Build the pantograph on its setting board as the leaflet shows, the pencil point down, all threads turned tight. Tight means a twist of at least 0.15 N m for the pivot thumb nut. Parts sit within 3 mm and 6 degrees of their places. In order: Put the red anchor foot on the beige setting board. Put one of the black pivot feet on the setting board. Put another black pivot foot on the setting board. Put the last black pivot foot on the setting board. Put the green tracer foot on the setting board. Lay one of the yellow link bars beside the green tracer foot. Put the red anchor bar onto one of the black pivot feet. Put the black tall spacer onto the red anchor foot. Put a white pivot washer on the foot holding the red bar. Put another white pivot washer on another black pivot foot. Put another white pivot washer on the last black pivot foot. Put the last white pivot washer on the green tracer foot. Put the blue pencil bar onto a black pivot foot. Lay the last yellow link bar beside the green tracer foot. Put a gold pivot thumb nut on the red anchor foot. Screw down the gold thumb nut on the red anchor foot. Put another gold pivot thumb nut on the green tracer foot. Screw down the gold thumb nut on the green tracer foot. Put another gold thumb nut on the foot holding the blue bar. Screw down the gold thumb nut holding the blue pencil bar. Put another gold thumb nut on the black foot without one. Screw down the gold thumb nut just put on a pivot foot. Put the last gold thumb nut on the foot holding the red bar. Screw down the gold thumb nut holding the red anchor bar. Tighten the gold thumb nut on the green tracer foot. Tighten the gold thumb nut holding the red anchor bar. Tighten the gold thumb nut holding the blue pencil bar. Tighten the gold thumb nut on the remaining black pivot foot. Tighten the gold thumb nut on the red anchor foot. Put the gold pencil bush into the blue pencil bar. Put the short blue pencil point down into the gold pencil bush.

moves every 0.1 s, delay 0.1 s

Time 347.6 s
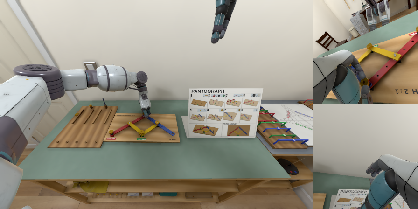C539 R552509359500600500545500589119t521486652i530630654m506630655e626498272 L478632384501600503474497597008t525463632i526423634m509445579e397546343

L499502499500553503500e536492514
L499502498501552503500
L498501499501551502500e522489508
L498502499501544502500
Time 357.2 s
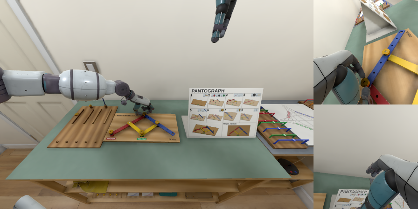C539 R552509359500600500545500589119t521486652i530630654m506630655e626498272 L476630385501600499406500467015t524466633i526417635m509445593e363536321

Li500504501
L500500499500502500500i501504501
L500500499t500502500i500501500
L500501500500503500500t500499499i500503498m500500498
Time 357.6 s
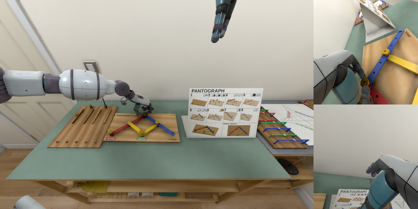C539 R552509359500600500545500589119t521486652i530630654m506630655e626498272 L477630385501600499405500468011t524464634i526421636m509445593e363537321

L501501500500510500500t501496498i501505497m500501496
L501502500500519500500t501494497
L501502500500527500500t501493498i501506498m500500496e514508512
L502503500500533501500m500500496
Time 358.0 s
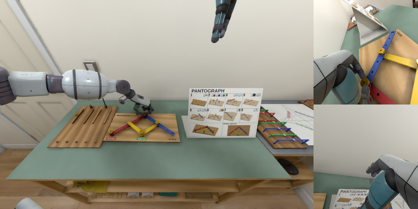C539 R552509359500600500545500589119t521486652i530630654m506630655e626498272 L477631385500600499400500491009t525463632i526422634m509446589e366539324

L502503500500539501500m500500496
L502505499500545501500i501506498m500500496e531511524
L502504499500549501500m500500496e538508527
L502503499501552501500e544505529
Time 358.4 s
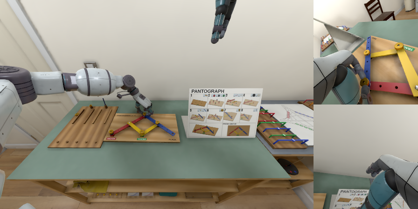C539 R552509359500600500545500589119t521486652i530630654m506630655e626498273 L477632385500600501412499547008t524463632i526422634m509446584e377543332

L502503499501554502500m500500496
L502503498500554502500e549502527
L501502498500554503500
L501502498500554503500m500498498e545496520
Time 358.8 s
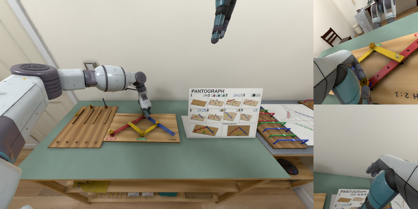C539 R552509359500600500545500589119t521486652i530630654m506630655e626498272 L478632384501600503467498594009t524463633i526423634m509446580e394544342

L500502498501554502500
L500502498501554502500e536491514
L499503498501554503500
L499502499501552503500e524488508
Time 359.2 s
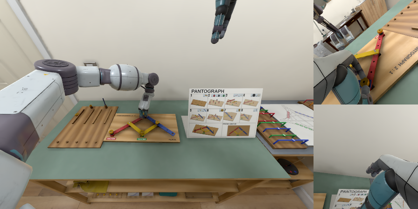C539 R552509359500600500545500589119t521486652i530630654m506630655e626498272 L478632383502600503539497592010t525463633i527423634m509444578e407542347

L499502499500544503500
L499502500501534502500
L499502500501520502500
hold
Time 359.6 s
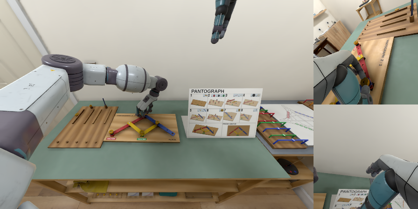C539 R552509359500600500545500589119t521486652i530630654m506630655e626498273 L478632383502600502578498563010t525463633i526423634m509444578e411539348

hold
hold
Lt500497499i500503499
L499502501501499500500t500501500i500501500
L499502501501498500500i500499500
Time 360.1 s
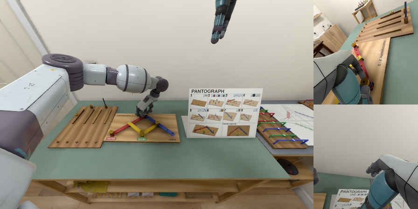C539 R552509359500600500545500589119t521486652i530630654m506630655e626498272 L478632383501600502578498562010t525463633i526422634m509444578e411539348

L499502501500496501500t500501500
L500500501500488501500t500501500i500499500e500500500
L501499501500478501500t500502500i500499500
L501497502500465500500t500503500i500497500e493506498
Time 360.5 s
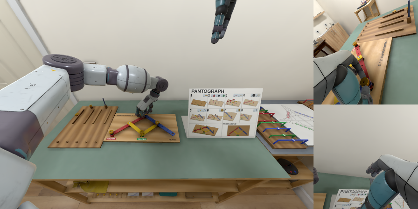C539 R552509359500600500545500589119t521486652i530630654m506630655e626498272 L478632383500600502571498570012t525465633i526421634m509444578e411540348

L501496503500455500500t500502500i500498500
L500496503499449500500e480506493
L500497503499446500500t500499500i500499500m500500502e474505491
L499497503499445500500m500501506
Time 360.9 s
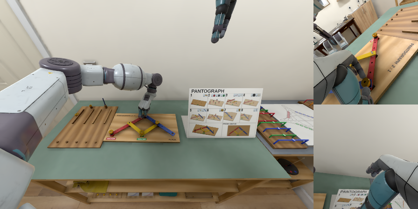C539 R552509359500600500545500589119t521486652i530630654m506630655e626498272 L478631383498600501518499598016t525467633i526419634m509444578e405542346

L499499502499445499500m500500507e460505484
L498499502499445499500t499500501i499499501m500500507
L498499502500445499500m500500507e452499476
L497500501500446499500m500501506
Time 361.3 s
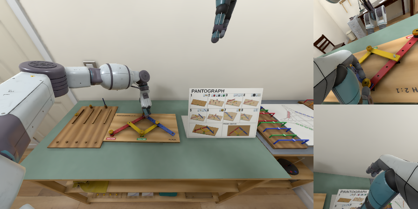C539 R552509359500600500545500589119t521486652i530630654m506630655e626498272 L478630384497600499445500584015t524466633i526418635m509444586e388544339

L498500501501446498500m500501505e450495470
L497502500501448498500
L497501500501452499500e461491472
L498500500501457499500
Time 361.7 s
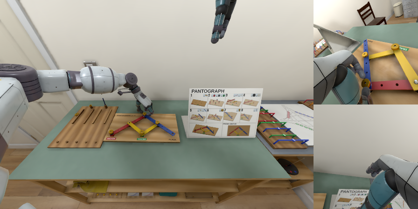C539 R552509359500600500545500589119t521486652i530630654m506630655e626498272 L477630385499600498404499527015t524467634i526417635m509445592e371541328

L499501500501462499500
L499502499501467499500e481489484
L499502500501472499500
L499501499501483499500
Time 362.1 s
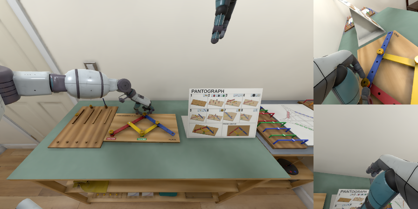C539 R552509359500600500545500589119t521486652i530630654m506630655e626498272 L477630385500600498403500477015t524467634i526417635m509445592e364537322

hold
L500500500501499500500
hold
hold
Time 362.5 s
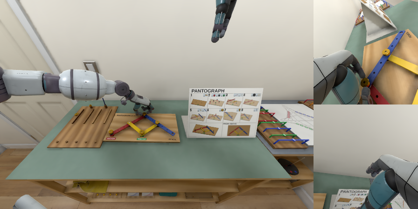C539 R552508359500600500545500589119t521486652i530630654m506630655e626498272 L477630385501600499406501466015t524467634i526417635m509445592e363536321

hold
L500500499500501500500t500496500i500504500
L500500498t500495500i500505500
L500500499500501500500i500505500
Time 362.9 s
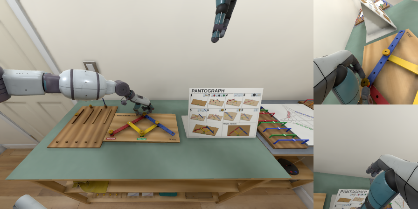C539 R552509359500600500545500589119t521486652i530630654m506630655e626498272 L477630385501600499406501467011t524464634i526420636m509445592e363536321

L500500500500501500500t500502500i500505500
L500501500500502500500t501501499i501502499
L500501500500503500500t501497498i501504498m500500497
L500501500500510500500t501493497i501505497m500501496
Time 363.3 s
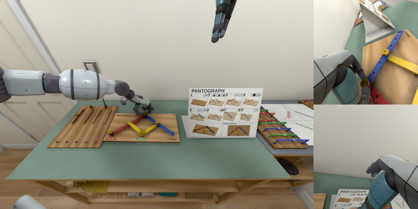C539 R552509359500600500545500589119t521486652i530630654m506630655e626498272 L477630385501600499405501470010t524464633i527422635m509445592e363536321

L501501500500519501500
L501502500501528501500t500493498i501507498m500500496e515507513
L502503500501533501500t500494498m500500496
L502503500500539500500m500500496
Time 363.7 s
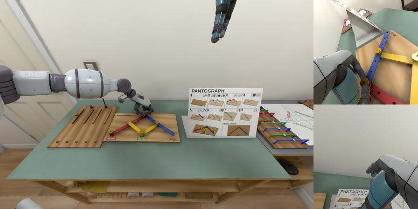C539 R552509359500600500545500589119t521486652i530630654m506630655e626498272 L477631385500600500400499503008t524462633i526423635m509446586e368539325

L502504499500544501500i501506497m500500496e530511523
L502504499500549501500m500500496e538507527
L502503499501552502500e544504529
L502503499500554502500m500500497
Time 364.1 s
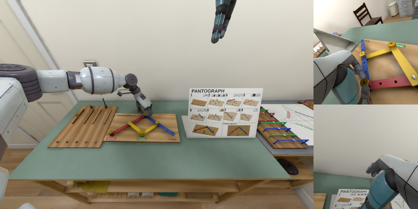C539 R552509359500600500545500589119t521486652i530630654m506630655e626498272 L478632385500600502422499562008t524463632i527424634m509446582e381543335

L502503499500554502500e550502527
L501503498500554502500m500499498
L501502498501554502500e544495520
L500503498501554503500
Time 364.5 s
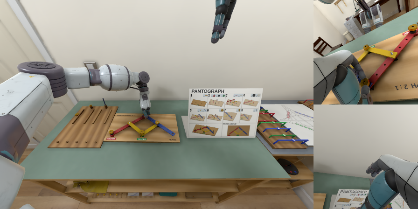C539 R552509359500600500545500589119t521486652i530630654m506630655e626498272 L478632384501600503485497599008t525463632i527424634m509445579e398544344

L500502498501554503500e536491514
L499502498501554503500
L499502499501552503500e524490508
L499502499501544503500
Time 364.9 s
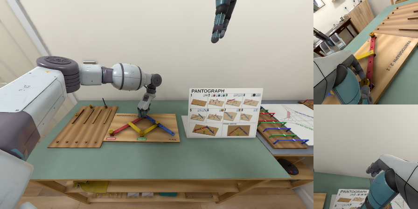C539 R552509359500600500545500589119t521486652i530630654m506630655e626498272 L478632383502600503555497584008t525463632i527424634m509445579e409540348

L499502499501534502500
L500502500501520502500e507495502
hold
hold
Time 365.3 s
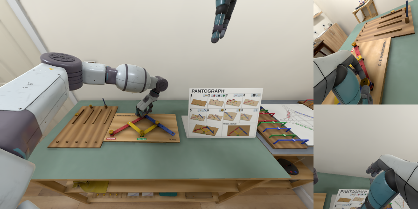C539 R552509359500600500545500589119t521486652i530630654m506630655e626498272 L478632383501600502579498562008t525463632i527423634m509445579e411538348

hold
hold
L500502500500499500500t500497499i501503499
Lt500501500i500501500
Li500499500
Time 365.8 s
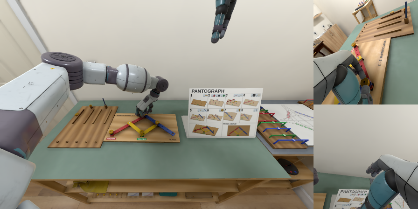C539 R552509359500600500545500589119t521486652i530630654m506630655e626498272 L478632383501600502578498562009t525463632i527423634m509445579e411538348

L500501500501500500500
Lt500501500i500499500
L499498501501499500500t500502500i500499500
L497487501501497500500t500506500i499495500m500500501
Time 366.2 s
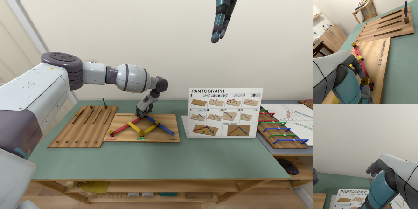C539 R552509359500600500545500589119t521486652i530630654m506630655e626498272 L478632382501600502578498563011t525465632i526421634m509445579e411538348

L492475501501494500500t499508502i498491500m500501506
L479472502500482500500t499504501i499493501m500502509e477488492
L465479502500470500500m500501509e465493487
L456489503499462499500m500500507e457499483
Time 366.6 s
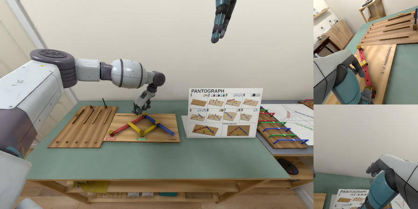C539 R552509359500600500545500589119t521486652i530630654m506630655e626498272 L470623383500600503562497578021t525471634i525414635m509447587e402535346

L453495504499460498500m500499505e453504480
L452499504499459498500e452506477
L452500503499458499500e452505474
L453500503500458499500e452504471
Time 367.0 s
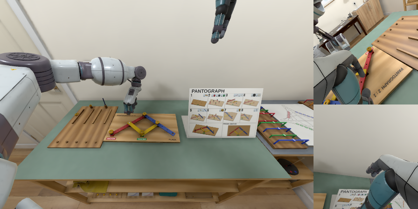C539 R552509359500600500545500589119t521486652i530630654m506630655e626498272 L452621384501600503510497599021t524470633i525413635m509446592e384536336

L453501502500458499500e452505468
L452501503500459498500e452506465
L452500504499459498500e453505461
L452500503499459498500e455505459
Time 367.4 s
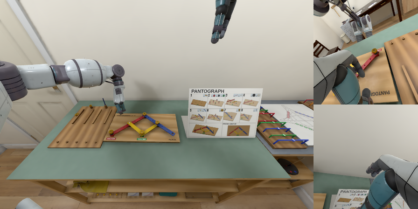C539 R552509359500600500545500589119t521486652i530630654m506630655e626498272 L433621385500600503454497589021t524470633i525413635m509446592e365538323

L452500503500458499500e457504457
L452500503500458499500
L453500503500459498500
L453501502500459498500
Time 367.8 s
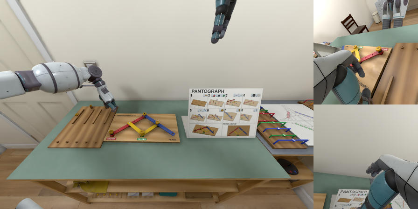C539 R552509359500600500545500589119t521486652i530630654m506630655e626498272 L414622387500600502413499549021t524470633i525413635m509446592e349540306

L453501503501459499500
L453500503501458499500
L453499503501459499500
L453500503500459499500
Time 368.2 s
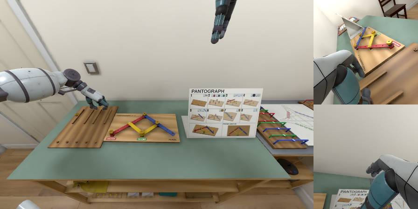C539 R552509359500600500545500589119t521486652i530630654m506630655e626498272 L395622388500600502400500493021t524470633i525413635m509446592e337542286

L453501503500459499500e481505453
L453501503501458499500e483506453
L453501503501458499500e485506456
L454500504501459499500e489503461
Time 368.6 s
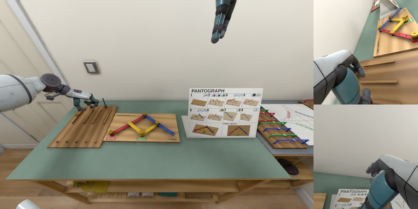C539 R552509359500600500545500589119t521486652i530630654m506630655e626498272 L376621389501600502421502439021t524470633i525413635m509446592e330543268

L454501503501459500500e492501466
L455502503501460500500
L457505503500462500500
L460511503500464501500
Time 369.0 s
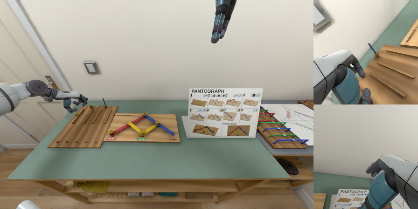C539 R552509359500600500545500589119t521486652i530630654m506630655e626498272 L357622390502600502464503407021t524470633i525413635m509446592e327543257

L463517504500467501500
L474524503501476501500e500499501
L485527502501487501500e501501505
L495520501e501502506
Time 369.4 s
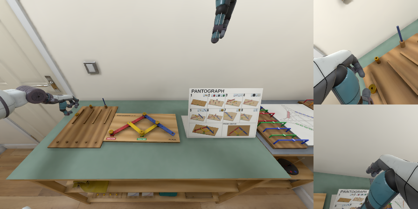C539 R552509359500600500545500589119t521486652i530630654m506630655e626498272 L346630390502600503498503400021t524470633i525413635m509446592e327541256

L499509501500499501500e500501502
hold
L501500500500500501500
hold
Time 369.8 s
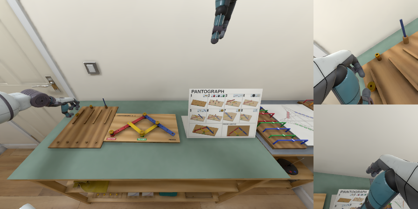C539 R552510359500600500545500589119t521486652i530630654m506630655e626498273 L346633391501600503499503400021t524470633i525413635m509446592e327543257

hold
L500500500
L502504499499500501500t500499500i500501500
L505511497499500502500t500497499i500503499m500500499
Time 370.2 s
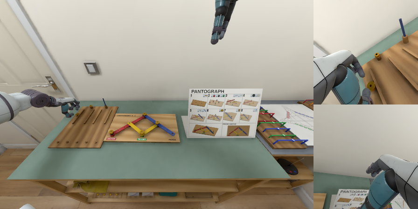C539 R552510359500600500545500589119t521486652i530630654m506630655e626498272 L346634391500600503499503400020t524470633i525413635m509446592e327543257

L506515496499500503500t500499500i500501500m500500501
L504515498499500502500t500499500i500501500m499500500
L501510499t500497499i500503499m500500498
L500505500t500501500i500501500m499500500
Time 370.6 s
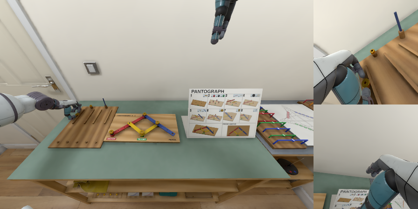C539 R552510359500600500545500589119t521486652i530630654m506630655e626498272 L348639390498600501499501400017t524468633i525416635m508446592e328543259

Lt499500500m500500501
Lt500501501i500498501
hold
Lt500499500i500502500
Lt500495500i500505500
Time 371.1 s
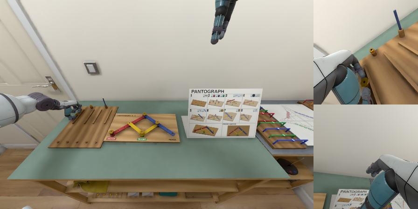C539 R552510359500600500545500589119t521486652i530630654m506630655e626498272 L348639390498600501499501400017t524468634i526415635m508446593e328543260

hold
Li501505500
Lt500498500i501505500
Li501505500
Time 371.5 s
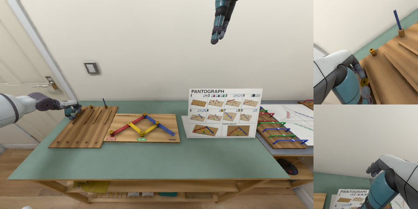C539 R552510359500600500545500589119t521486652i530630654m506630655e626498272 L348639390498600501499501400010t524464634i526421635m508446593e328543259

Lt500502499i500501499
Lt500499498i500502498m500500498
Lt501495497i501504497m500501496
Li501505498
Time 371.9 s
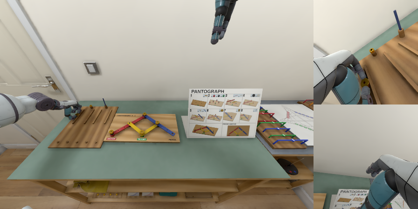C539 R552510359500600500545500589119t521486652i530630654m506630655e626498272 L348639390498600501499501400010t524465633i526423635m508446592e328543259

Lt501494498i501506498m500500496
Lm500500496
L500500500i501506498m500500496
Lt501494499m500500496
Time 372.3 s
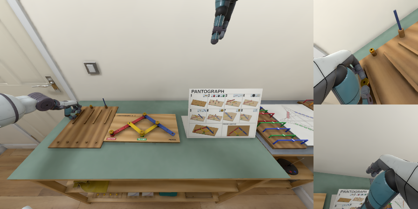C539 R552510359500600500545500589119t521486652i530630654m506630655e626498272 L348639390498600501499501400008t524463632i527424635m508446587e328543259

Lm500500496
hold
L501492500i501506498m500500496
L501479500
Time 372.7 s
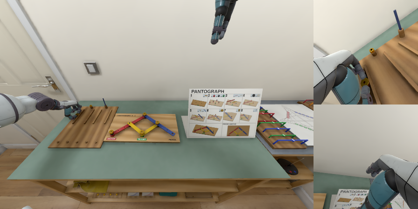C539 R552510359500600500545500589119t521486652i530630654m506630655e626498272 L348639390498600501499501400008t525463633i527424635m508446582e328543259

L510465498500503500500
L523456495500508500500m500498498e497502485
L540458492500514500500
L554469489499518500500
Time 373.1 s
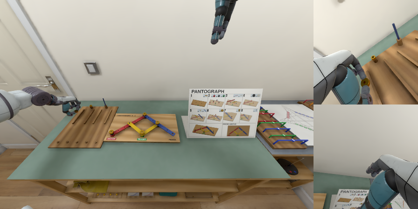C539 R552510359500600500545500589119t521486652i530630654m506630655e626498272 L353625389498600502492502400009t525463633i527424635m508445579e327543254

L565483487499521500500
L570493487499523500500e502502511
L572498487499524500500
L572500486499524499500
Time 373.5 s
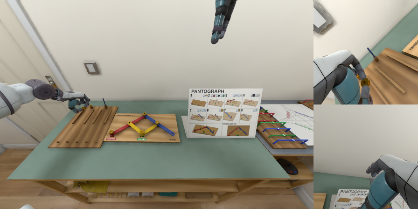C539 R552509359500600500545500589119t521486652i530630654m506630655e626498272 L379618384497600502464501407009t525463633i527424635m508444578e327542257

L572500485499524499500
L572501485498524499500
L573500486499524500500
L573501486499524500500
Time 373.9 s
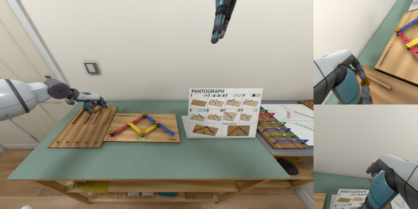C539 R552509359500600500545500589119t521486652i530630654m506630655e626498272 L407618378497600502436500423009t525463633i527424635m508444578e330541268

L572502486499524500500
L571502486498524499500
L568506486499523499500
L565511487499522499500
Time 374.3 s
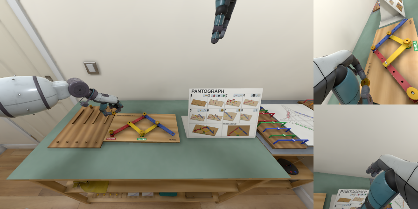C539 R552509359500600500545500589119t521486652i530630654m506630655e626498272 L435619373497600502415499448009t525463633i527424635m508444578e336542285

L551517490499517500500e520504539
L531522494499510500500e515502527
L513519498500504499500
hold
